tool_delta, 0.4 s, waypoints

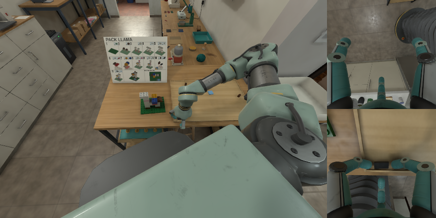R 102 586 310, 0 100 1, 89 1 -45, 49, tips 0 -32 133, 28 16 134, -28 16 133. L -520 269 -35, 0 100 0, 89 0 45, 142, tips 0 82 147, 71 -41 147, -71 -41 147. Base. Head -27 56. Camera 1435, 0 83 56, 100 0 0

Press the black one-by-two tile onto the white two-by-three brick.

R500500502500500500482t500511497i488493495m512493496 L500500500 B500500500
